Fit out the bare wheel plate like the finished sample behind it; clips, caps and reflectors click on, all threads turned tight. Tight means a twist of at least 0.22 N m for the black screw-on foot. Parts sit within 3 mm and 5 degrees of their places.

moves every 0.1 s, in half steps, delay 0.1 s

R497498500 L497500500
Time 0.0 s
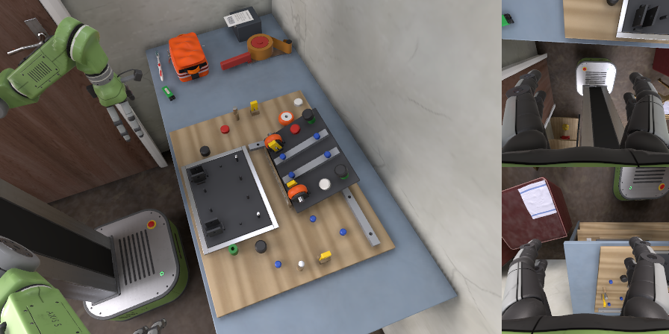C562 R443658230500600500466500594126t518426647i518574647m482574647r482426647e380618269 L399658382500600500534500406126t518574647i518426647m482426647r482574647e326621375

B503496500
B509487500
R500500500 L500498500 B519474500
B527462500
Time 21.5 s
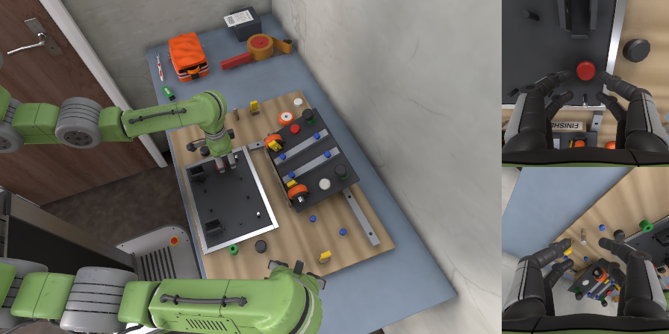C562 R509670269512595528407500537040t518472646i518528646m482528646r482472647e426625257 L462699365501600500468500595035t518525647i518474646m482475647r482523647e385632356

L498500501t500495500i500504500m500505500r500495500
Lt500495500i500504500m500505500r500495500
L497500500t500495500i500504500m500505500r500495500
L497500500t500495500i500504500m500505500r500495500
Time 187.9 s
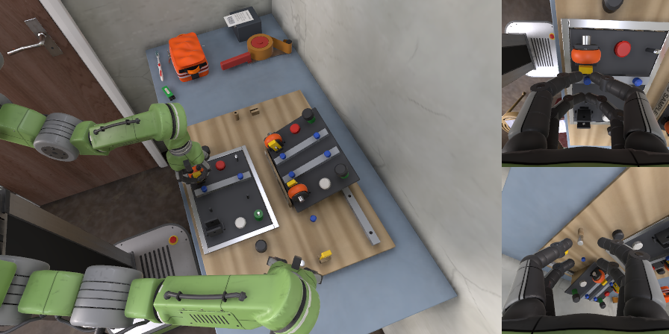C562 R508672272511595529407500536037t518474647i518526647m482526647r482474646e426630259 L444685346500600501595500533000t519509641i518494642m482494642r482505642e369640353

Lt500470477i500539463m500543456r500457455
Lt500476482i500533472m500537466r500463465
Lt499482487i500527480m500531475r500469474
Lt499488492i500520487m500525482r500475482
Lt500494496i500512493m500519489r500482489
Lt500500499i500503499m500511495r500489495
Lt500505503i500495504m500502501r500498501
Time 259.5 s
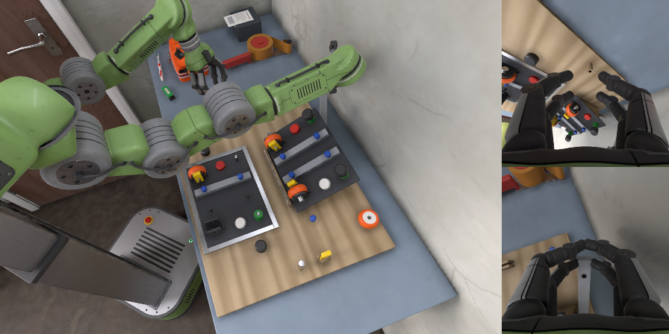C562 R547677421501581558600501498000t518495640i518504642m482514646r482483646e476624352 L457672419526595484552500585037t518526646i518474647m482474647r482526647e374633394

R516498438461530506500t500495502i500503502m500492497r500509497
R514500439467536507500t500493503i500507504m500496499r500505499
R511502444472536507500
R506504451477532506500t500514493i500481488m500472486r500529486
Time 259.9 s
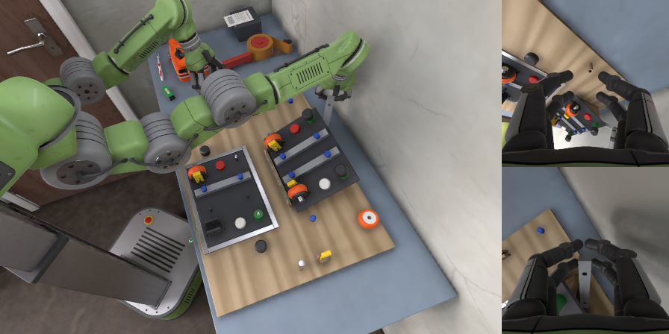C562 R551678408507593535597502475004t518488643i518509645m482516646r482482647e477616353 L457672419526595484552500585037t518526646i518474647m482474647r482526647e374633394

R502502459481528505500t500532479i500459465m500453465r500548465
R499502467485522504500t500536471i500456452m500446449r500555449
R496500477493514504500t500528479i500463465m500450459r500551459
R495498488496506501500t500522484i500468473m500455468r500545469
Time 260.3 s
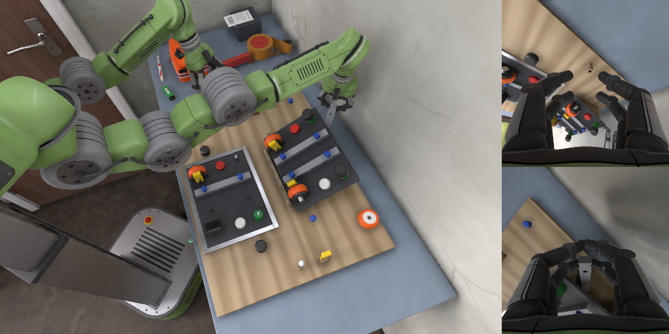C562 R553679401508597522591502458000t518495640i518504641m482514645r482484645e477615353 L457672419526595484552500585037t518526646i518474647m482474647r482526647e374633394

R495498497t500516489i500475481m500462476r500538477
Rt500510493i500482488m500469483r500531484
Rt500504498i500490495m500477490r500523491
Rt500498501i500499500m500486495r500513495
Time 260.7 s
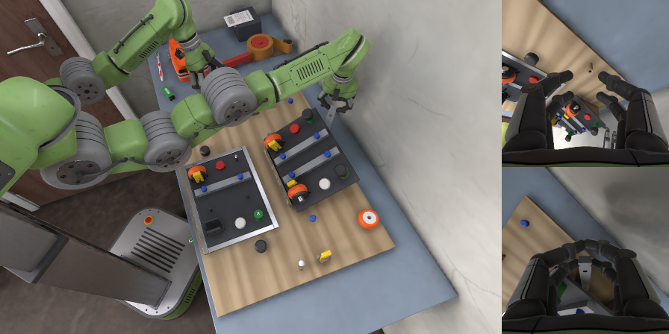C562 R553679400508597521590502456000t518494640i518504641m482515646r482483646e477615353 L457672419526595484552500585037t518526646i518474647m482474647r482526647e374633394

Rt500493504i500508505m500496499r500504499
R493496498
Rt500504499i500494498m500485494r500516494
Rt500525486i500467477m500461476r500539477
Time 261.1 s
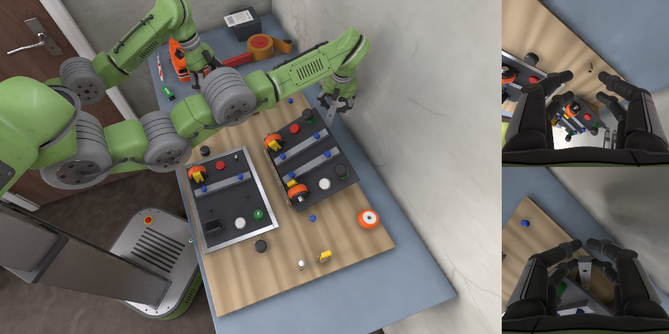C562 R552679400508597521590502456004t518489643i518509645m482516646r482482647e477615353 L457672419526595484552500585037t518526646i518474647m482474647r482526647e374633394

Rt500537473i500453454m500447454r500554455
Rt500532475i500459458m500448454r500554455
Rt500525481i500464468m500453463r500549464
R495498494498504501500t501519486i500470476m500459472r500542473
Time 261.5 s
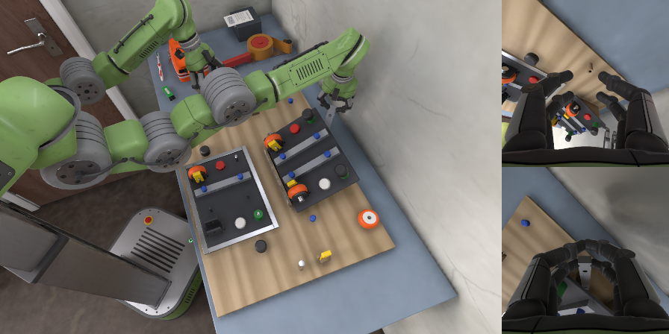C562 R552679400508597521590502456000t518496641i518504642m482514646r482483646e477615353 L457672419526595484552500585037t518526646i518474647m482474647r482526647e374633394

R495500488497508503500t501513491i500477484m500465480r500535480e503510500 Le504496502
R496500483497512503500t500507496i500485491m500473487r500527487e503512497
R495500481495512504500t500501499i500494497m500482492r500518493e503514500 Le504496502
R494500484494512502500t500495502i500503502m500492497r500509497e503506500
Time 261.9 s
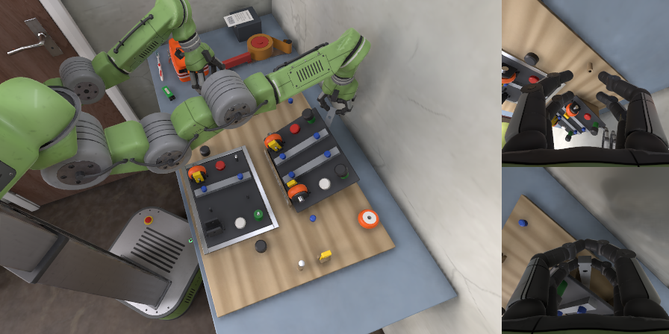C562 R552679398508598519587503451000t518494641i518504642m482515646r482483646e477616353 L457672419526595484552500585037t518526646i518474647m482474647r482526647e374633394

R491502486494510502500t500493503i500507504m500496499r500504499e503508503 Le504496502
R490502488494510502500e503508503 Le504494502
R491502489495510504500t500507497i500490495m500481492r500519492
R493504488497512503500t500527485i500465474m500459474r500541475
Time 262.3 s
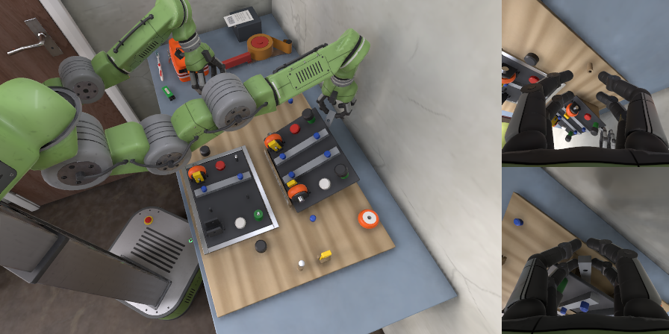C562 R552680395507599514583502445006t518487644i518510646m482516647r482482647e477618353 L457672419526595484552500585037t518526646i518474647m482474647r482526647e374632393

R496504485498514501500t500538472i500453453m500446452r500555453
R505510481500520497500t500531476i500460460m500448455r500553456
R516512476505524491500t500525481i500465469m500453464r500548465
R530518467513532481500t500519486i500471477m500459472r500542473
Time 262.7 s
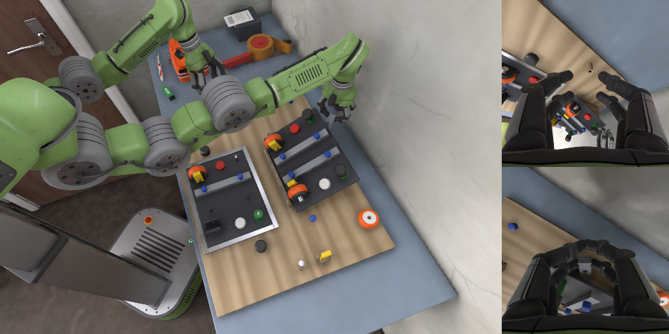C562 R553682392509599513576502435000t518496641i518504642m482514646r482483646e476619352 L457672419526595484552500585037t518526646i518474647m482474647r482526647e374632393

R539524457522542474500t500513491i500478485m500466480r500535481
R546532446523550471500t500506496i500486492m500474487r500527488
R548534439518554472500t500500499i500495498m500483493r500518493
R541534443512548480500t500495503i500504503m500493498r500508498
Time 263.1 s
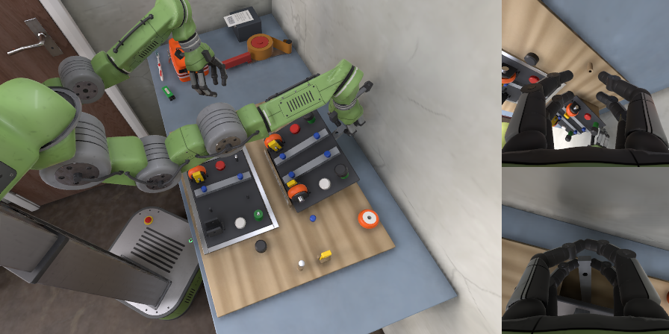C562 R562688383530593520553501415000t518494641i518504642m482514646r482483646e471632345 L457672419526595484552500585037t518526646i518474647m482474647r482526647e374632393

R526536453504538489500t500494503i500508504m500496499r500505499
R506536466497524503500i500507503
R485538479491510518500t500516491i500478486m500470483r500531484
R472528485489502527500t500533478i500457463m500451463r500549463
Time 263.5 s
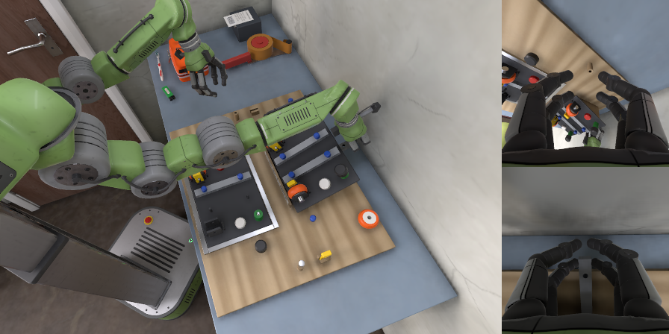C562 R567695375537592513532500405006t518488643i518510645m482516647r482482647e469639341 L457672419526595484552500585037t518526646i518474647m482474647r482526647e374632394

R467512489490500529500t500535472i500456453m500445449r500555450
R468504490491500526500t500527479i500463465m500450459r500550460
R471508490492500522500t501521485i500468474m500456469r500545470
R479508494494500515500t501515490i500475482m500462477r500538478
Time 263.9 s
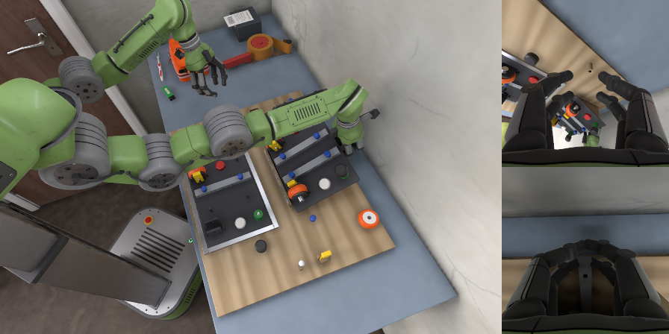C562 R560699372519598506532500405000t518496640i518504642m482514646r482484646e474632343 L457672419526595484552500585037t518526646i518474647m482474647r482526647e374632393

R489502496t500509494i500482489m500470484r500530484
Rt500503498i500490495m500478490r500522490
Rt500497501i500499500m500488495r500512495
Rt500493503i500507504m500496499r500504499
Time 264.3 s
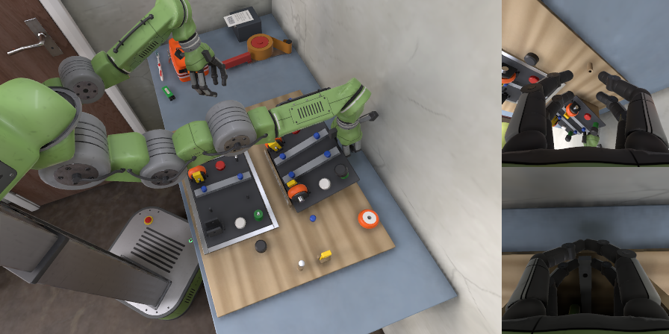C562 R559701372515599505532500405000t518493641i518505642m482515646r482482646e476629344 L457672419526595484552500585037t518526646i518474647m482474647r482526647e374632393

Rt500494503i500507504
Rt500506498i500492496m500482493r500519493
Rt500526485i500466475m500460474r500541475
Rt500537472i500453453m500446452r500555453
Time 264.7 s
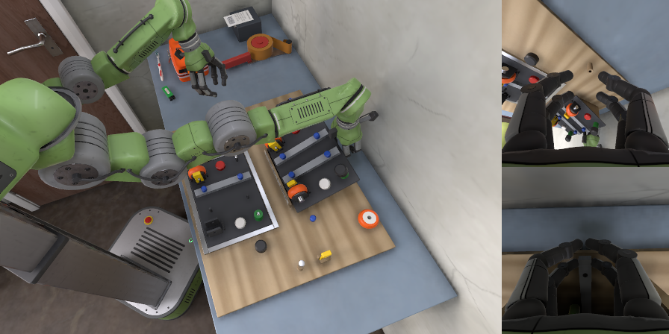C562 R559701372515599505532500405000t518492642i518505643m482515646r482483646e476629344 L457672419526595484552500585037t518526646i518474647m482474647r482526647e374632393

Rt500530477i500460462m500449456r500552457e504488502
R494498505t500524483i500466471m500454466r500546467
R490496513t500518488i500472479m500460474r500540475
R487500522t500512493i500479487m500467482r500533483
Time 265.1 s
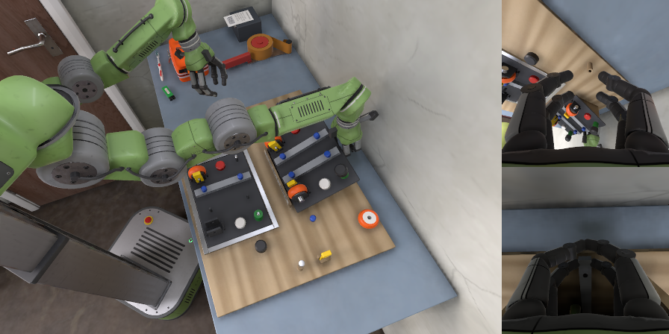C562 R559701372515599505532500405000t518495640i518504642m482514646r482483646e477628344 L457672419526595484552500585037t518526646i518474647m482474647r482526647e374632393

R488496523t500505496i500488493m500476488r500525488
R486496524t500499500i500497499m500485494r500515494
R488496523t500494503i500506504m500495499r500505499
R488496523t500494503i500508504m500495499r500504499
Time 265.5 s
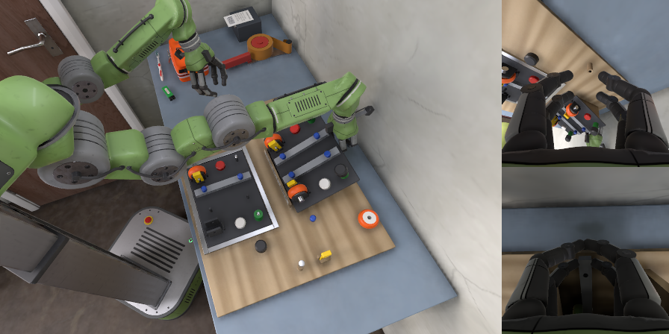C562 R557701378515599505532500405000t518491642i518506643m482516646r482482646e476628347 L457672419526595484552500585037t518526646i518474647m482474647r482526647e374632393

R487496522t500497502i500503502m500492498r500508498
R490496522503508500500t500518490i500475484m500467482r500533483
R488496520503520500500t500534476i500456460m500450460r500550461
R496492514505528496500t500534472i500458454m500446449r500555451
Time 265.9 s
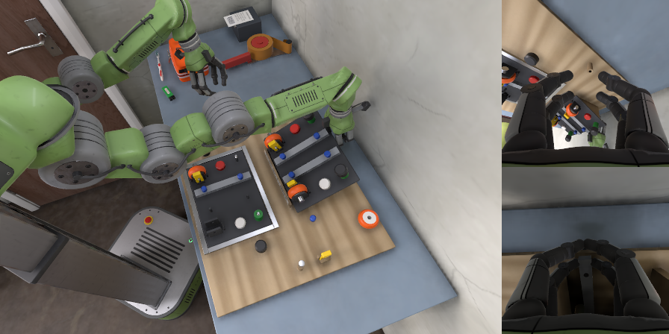C562 R555700383515599505526501403000t518494641i518503642m482515646r482484646e475627349 L457672419526595484552500585037t518526646i518474647m482474647r482526647e374632393

R504486505506530492500t500527479i500464466m500450459r500550461
R513486503507524484500t500521485i500470475m500456469r500543471
R518488506506514479500t500515490i500476483m500462477r500537478
R519494510504508476500t500508495i500484490m500470484r500529486
